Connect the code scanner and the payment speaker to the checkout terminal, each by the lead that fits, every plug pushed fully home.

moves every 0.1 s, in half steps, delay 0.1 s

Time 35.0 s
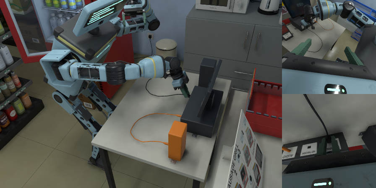C540 R547735522541590482537502593017e456676497 L477664602506550414400500493110e503698685

R517500491
R522500488
R528500483
R532502481
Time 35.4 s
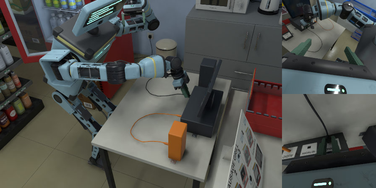C540 R547735522538591483537502593017e457677499 L476664602507550414400501493110e503698685

R534502480
hold
hold
hold
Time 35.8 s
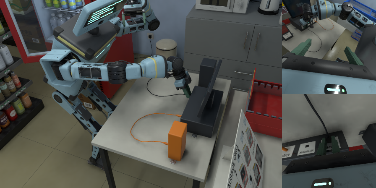C540 R550735521540590483536501593017e457677500 L476664602506550414400500493110e503698685

R508500491
R504500496
R501498499
R501498499499500499514
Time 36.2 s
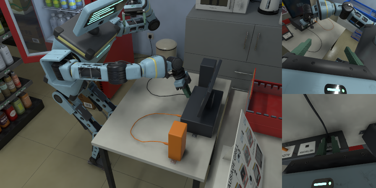C540 R550735521541590483536502593017e457677499 L477664602506551414400500493110e503698685

hold
hold
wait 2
R500500500
hold
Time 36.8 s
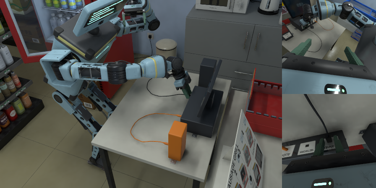C540 R550735521541589482536502593031e457677499 L477664602506550414400500493110e503698685

hold
R490490504500500500511 L508512497506508500460
R479476507 L518526493514516500460
R462458502e478458468 L531544488525528500460
R443446492e465444452 L541560484535538498460
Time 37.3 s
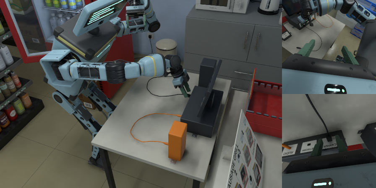C540 R545730522541589482536502593042e454672495 L481669600496559419400501505074e504701681

R433448471 L546568484541542495468e512500476
R430458452500500500500 L549568484541544492500e507474493
R430466438 L553566485539544488500e508464494
R430474432 L556568485536542482500e511458486
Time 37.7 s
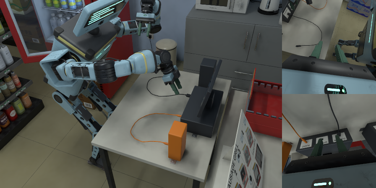C540 R530720513542589482537502593042e443662481 L491684597477581446407500538042e507698677

R432476429 L558568486536542480500e512456481
R432476429 L558566486535544478500e514452471
R432476429 L559564485531544474500e512452470
R432476429 L562564485529544470500e512454464
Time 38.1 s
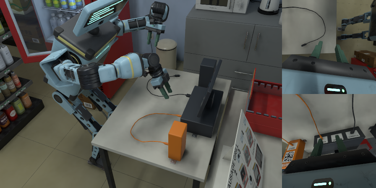C540 R514715496541589482537502593042e427659467 L505701593480596479428500569042e509689672

R432476429 L563564483528544468500e509452467
R432476429 L565564482525544466500e507450467
R435476432500500500500 L566562480522544463500e505456469
R438478437 L568562479521544461500e505464469
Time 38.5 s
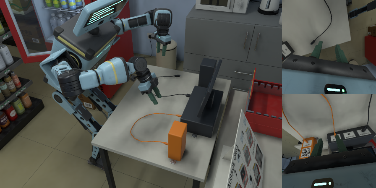C540 R501710482541589482537502593042e409660457 L517713590498600500451500587042e511679665

R454484453 L569560478516544460500e504478473
R473488471 L570558476512544459500
R487498487 L569560475508544457500
L563554475505542460500
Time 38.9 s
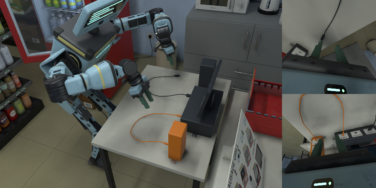C540 R494707475541589482537502593042e400661453 L532726585528596506482499598042e512678659

R500500500 L546538478502532469500
L528524483500520480500
L514512488500512489500
L506504494500506494500
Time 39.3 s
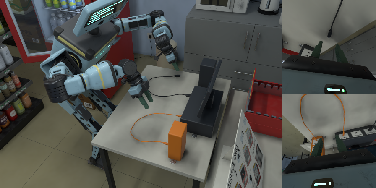C540 R494707475541589482537502593042e400661453 L540733582544590501499499600042e512681659

hold
L500502500
hold
L500500500499500499500
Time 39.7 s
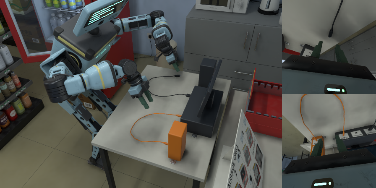C540 R494707475541589482537502593042e400661453 L540733582544590501500499600042e512681659

hold
hold
L499516499501500501500
L497534497
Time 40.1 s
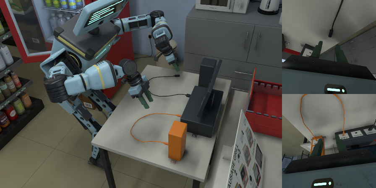C540 R494707475541589482537502593042e400661453 L539735581544590501500499600042e512682659

L496548499501500504500
L496552499501500504488
L499544499
L499530499
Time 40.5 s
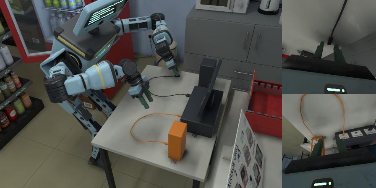C540 R494707475541589482537502593042e400661453 L539745581543590502500498600030e513687658

L500516500
L500510500
hold
hold
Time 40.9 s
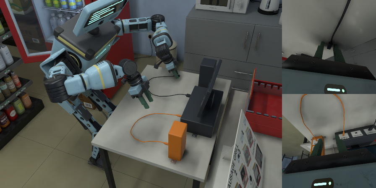C540 R494707475541589482537502593042e400661453 L539747581543590501500498600030e513688658

L500500500500500500470
hold
hold
hold
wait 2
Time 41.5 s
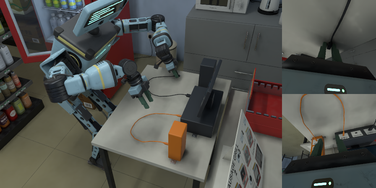C540 R494707475541589482537502593042e400661453 L539747581543590501500498600012e513688658

hold
hold
L500484500500502500500
L503464497500506500500
L518446487500518500500
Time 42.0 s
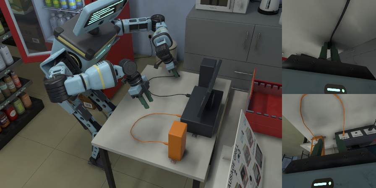C540 R494707475541589482537502593042e400661453 L539744581543590501501498600012e513686658

L536440474500528500500
L554458461500534500500e501476484
L568482452500536500500
L577498452499534499500
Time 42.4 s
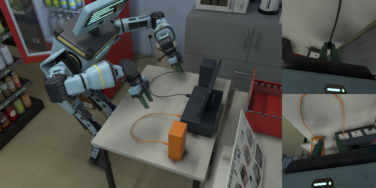C540 R494707475541589482537502593042e400661453 L548735575542591493522498598012e513682654

L576504456499532499500
L559506468499522499500
L536504480499510499500
L520502488
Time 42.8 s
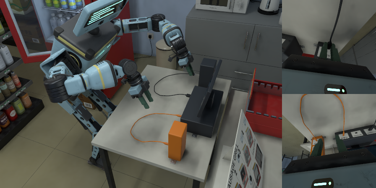C540 R494707475541589482537502593042e400661453 L562735566539591484541498591012e514684648

L510502496
L504502499500500500500
hold
L500500500
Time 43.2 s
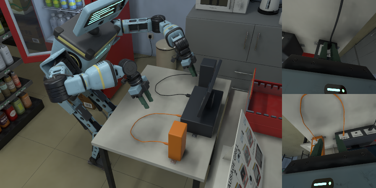C540 R494707475541589482537502593042e400661453 L564736565539591484541499591012e514684646

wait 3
L503504500
L504508499500502500500
L506508497
L508504497
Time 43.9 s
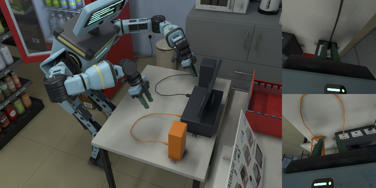C540 R494707475541589482537502593042e400661453 L564737565539591484542498591012e514685646

L510500496
L508500494
L510500496
L513498496500500500500
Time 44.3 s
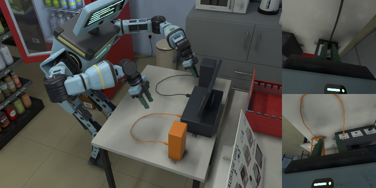C540 R494707475541589482537502593042e400661453 L566737564539591484542498591012e514685644

L515498495
L520498494
L521498493
L522498491
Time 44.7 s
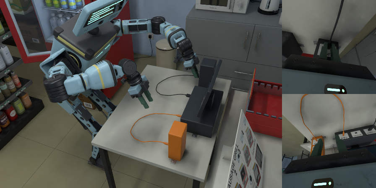C540 R494707475541589482537502593042e400661453 L568737563537591484542498591012e514685642

hold
hold
hold
L511500497
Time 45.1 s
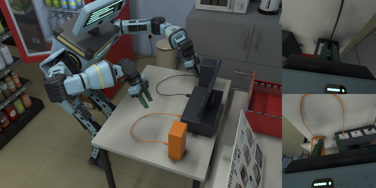C540 R494707476541589482537502593042e400661453 L568737563536592485542498591012e514685641

L504500499
L501500499
L501498499499500499514
L501498499
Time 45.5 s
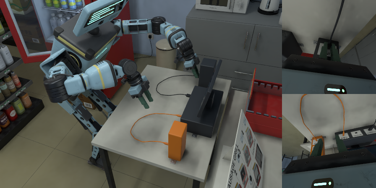C540 R494707475541589482537502593042e400661453 L568737563538591484542498591021e514685642

hold
hold
hold
hold
hold
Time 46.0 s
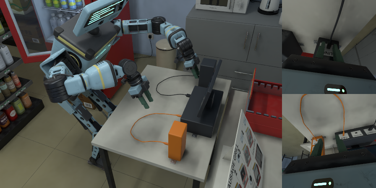C540 R494707475541589482537502593042e400661453 L568737563538591484542499591026e514685643

L492492503500500500516
L482480507
L466462515
L452448521
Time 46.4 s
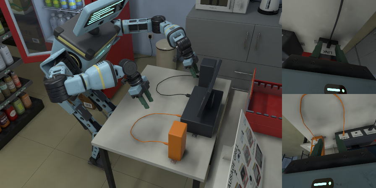C540 R494707475541589482537502593042e400661453 L564733565539591484542499591042e514683646

L444440524
L440442525
L440446525
L442450525
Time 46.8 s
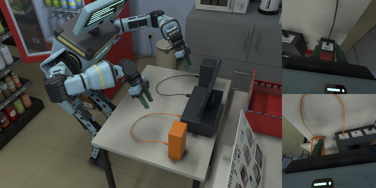C540 R494707475541589482537502593042e400661453 L552720570539591483542499591042e512677655

L456464519e492474526
L472476512
L486488506
hold
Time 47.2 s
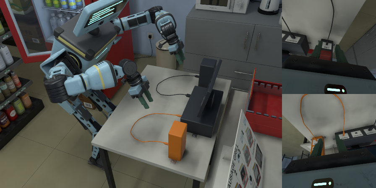C540 R494707475541589482537502593042e400661453 L545714573539591484541499591042e511673659

hold
hold
hold
hold
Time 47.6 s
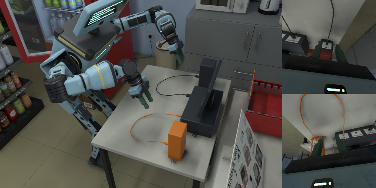C540 R494707475541589482537502593042e400661453 L545714573539591484542499591042e511673659

hold
hold
hold
hold
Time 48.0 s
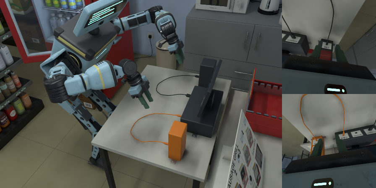C540 R494707475541589482537502593042e400661453 L545714573539591484542499591042e511673659

done
